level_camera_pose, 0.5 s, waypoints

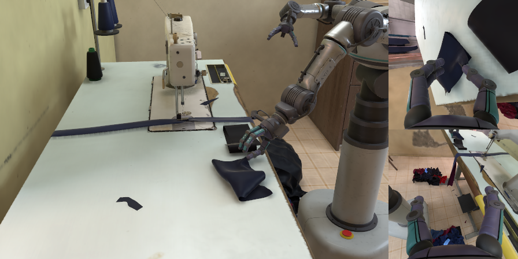R 311 336 1432, -29 44 -85, -95 -26 19, 83, tips 0 -50 96, 8 49 97, -8 49 97. L 116 440 804, -71 56 -43, 42 83 37, 25, tips 0 19 96, 8 -18 97, -8 -18 97. Camera 1232, 0 43 90, 100 1 0
R578584608471544415405474519083t500500500i500500500m500500500 L529610451429556457542583537025t500500500i500500500m500500500

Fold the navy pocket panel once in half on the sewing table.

L530609451430556457540582541028t500502500i500499500m500498500
